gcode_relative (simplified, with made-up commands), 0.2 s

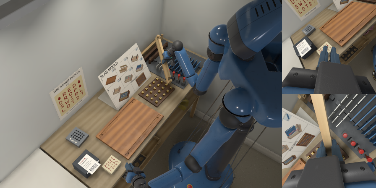R 329 -497 194, 27 -27 -92, -93 -32 -18, 18. L 553 307 194, 39 -79 -48, -88 -15 -46, 10. Base. Camera 496 893 1580, 0 -62 -79, -100 -2 2

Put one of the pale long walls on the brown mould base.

T1 G91 G1 X28.3 Y40.2 Z-5.4 A3.4 B-3.2 C-3.9 S0.0
